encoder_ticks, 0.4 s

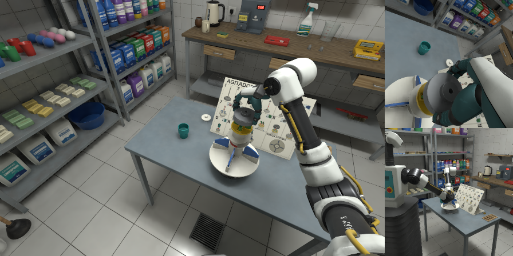R joints 31 42 110 51 -96 3, 510 -372 311, -1 1 -100, 97 26 -1, 75, tips 16 3 125, 24 93 126, 6 93 125, -10 42 56, -22 41 51. Torso joints 348. Base. Head -18 42. Camera 88 -31 733, 68 -23 -70, -31 -95 1
2399,2523,3299,2628,954,2077,75,16,3,125,24,93,126,6,93,125,-10,42,56,-22,41,51,348,0,0,2048,1844,2527

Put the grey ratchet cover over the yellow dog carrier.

2394,2521,3297,2625,961,2073,60,16,20,125,23,85,126,6,84,124,-11,43,56,-21,41,51,348,0,0,2048,1844,2526
